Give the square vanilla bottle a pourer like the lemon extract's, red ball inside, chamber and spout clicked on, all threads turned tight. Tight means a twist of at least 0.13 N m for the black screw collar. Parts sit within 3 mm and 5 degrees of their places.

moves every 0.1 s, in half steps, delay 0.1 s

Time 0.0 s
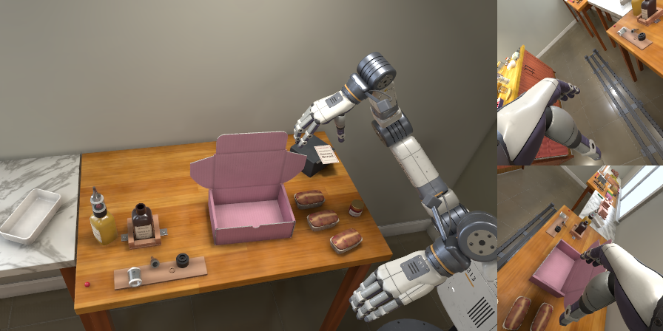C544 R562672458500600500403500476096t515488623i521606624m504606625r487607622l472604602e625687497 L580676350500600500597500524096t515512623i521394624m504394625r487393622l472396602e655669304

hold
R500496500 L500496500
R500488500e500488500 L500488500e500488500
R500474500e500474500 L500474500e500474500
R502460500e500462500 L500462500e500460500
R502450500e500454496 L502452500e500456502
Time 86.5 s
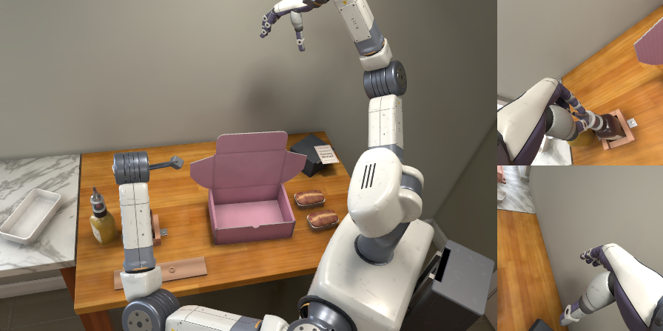C544 R533631512500600500415500552096t515488623i521606624m504606625r487607622l472604602e605646495 L444706435499600502532502405001t514464624i516441625m507456569r490459561l479460555e465713353

L496510501
L496500499
L498494501
L498494501
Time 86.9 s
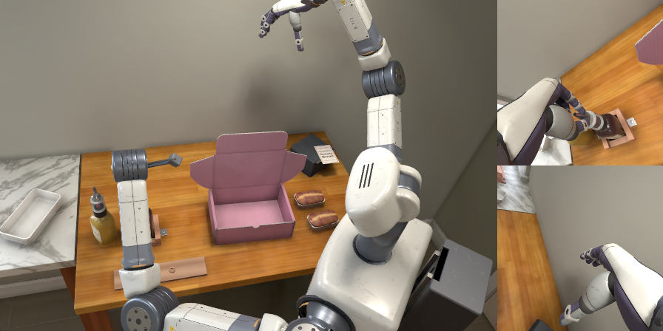C544 R533631512500600500415500552096t515488623i521606624m504606625r487607622l472604602e605646495 L444706436500600500532500405001t515465624i516443625m507456568r490459561l479460555e465712353

hold
Lt500491497i501508497m500500499r500500499l500500499
Lt500490497i501509497m500500498r500499498l500500498
Lt500489496i502511496
Lt500495499i501505499r500500499
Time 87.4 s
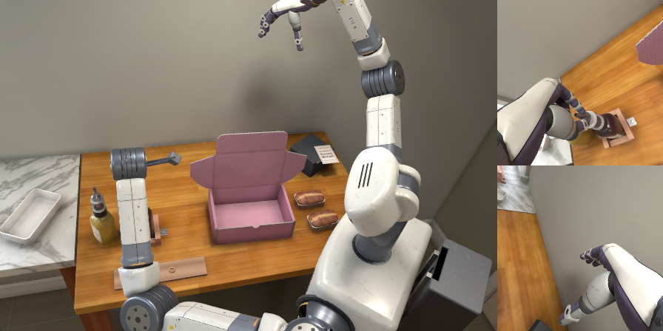C544 R532631512500600500415500552096t515488623i521606624m504606625r487607622l472604602e604646495 L444705436501600500532499405000t515465624i516444625m507456567r490458560l479460554e465711354

Lt501500500i500499500m500500501r500501501l500500501
Lt500503500i499497500
Lt500504500i499496500
Lt500508500i499490500m500500502r500500502l500500502
Lm500501503l501501503
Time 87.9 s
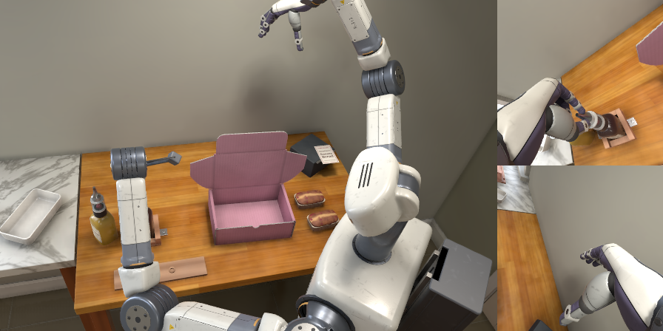C544 R532631512500600500415500552096t515488623i521606624m504606625r487607622l472604602e605646495 L444705436500600500532500405004t515468624i516441625m507456568r490459560l478460555e465711354

Lt500504500i500494500m500501504r500501503
Li500498500m500501504r500501503l501501503
Ll500500502
Lm499500502r500500502
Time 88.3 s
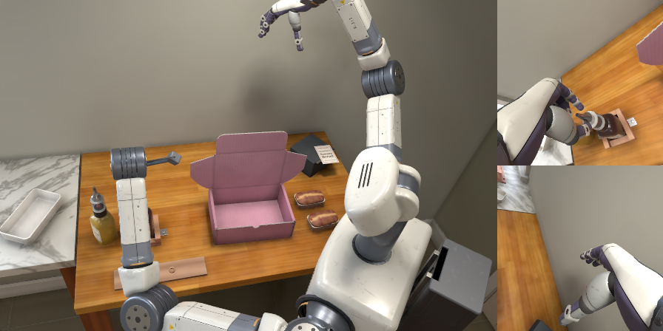C544 R532631512500600500415500552096t515488623i521606624m504606625r487607622l472604602e605646495 L444705436500600500532500405014t515474624i515433625m507457572r491460564l479461558e465711354

L500490500l500500501
L500472500
L506452498
L514438493
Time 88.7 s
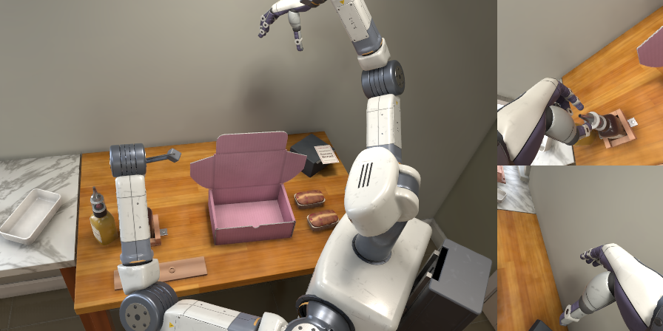C544 R532631512500600500415500552096t515488623i521606624m504606625r487607622l472604602e605646495 L444701436501600500532499405014t515474624i515432625m506457574r491460566l479461560e465709354

L527440486
L541454479e490470484
L547470477e486472465
L543478477e485470463
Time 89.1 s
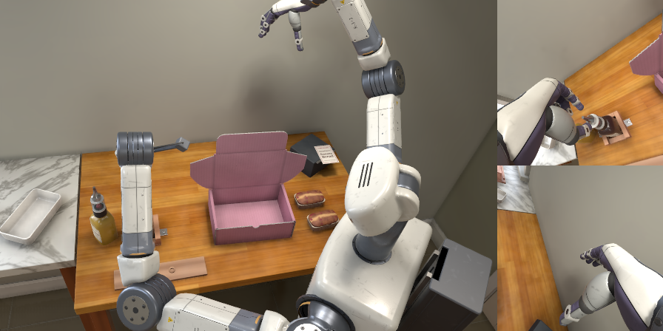C544 R532631512500600500415500552096t515488623i521606624m504606625r487607622l472604602e605646495 L450691433500600500532500405014t515474624i515432625m506457574r491460566l479461560e464703355

L536484481e489478470
L528488488e493482479
L519492493e495488487
hold
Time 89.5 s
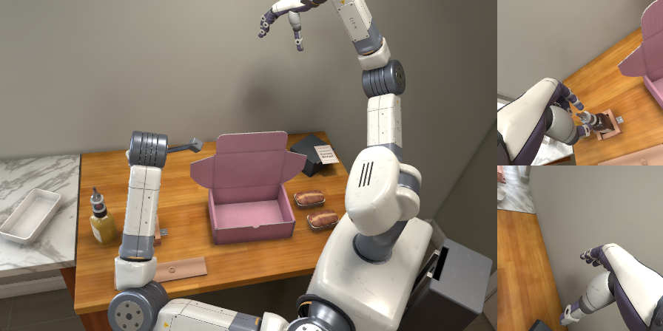C544 R532631512500600500415500552096t515488623i521606624m504606625r487607622l472604602e605646495 L456688429500600500532500405014t515474624i515432625m506457574r491460566l479461560e461698349

hold
hold
hold
L500500500
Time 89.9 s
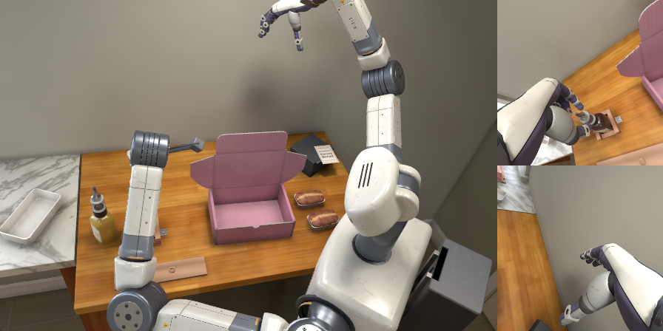C544 R532631512500600500415500552096t515488623i521606624m504606625r487607622l472604602e605646495 L457687429500600500532500405014t515474624i515432625m506457574r491460566l479461560e461697348

hold
hold
hold
hold
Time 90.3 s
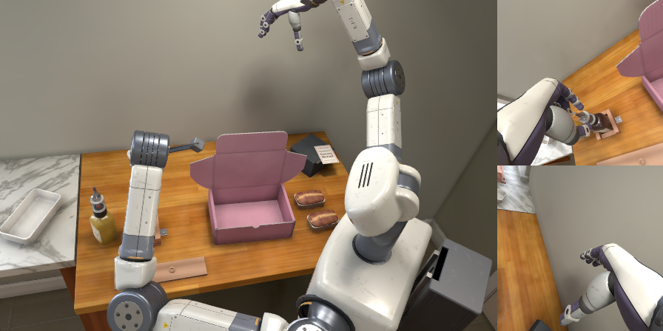C544 R532631512500600500415500552096t515488623i521606624m504606625r487607622l472604602e605646495 L457687429500600500532499405014t515474624i515432625m506457574r491460566l479461560e461697348

hold
hold
hold
hold
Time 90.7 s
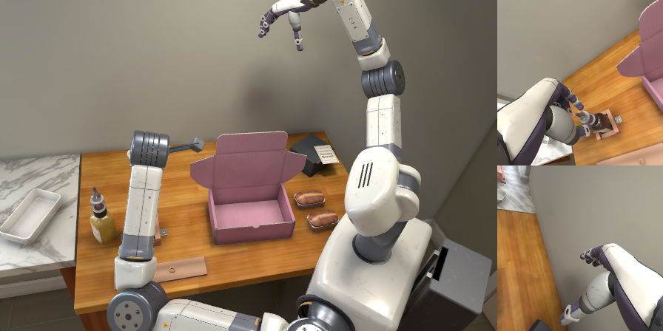C544 R532631512500600500415500552096t515488623i521606624m504606625r487607622l472604602e605646495 L457687429501600500532500405014t515474624i515432625m506457574r491460566l479461560e461697348

done
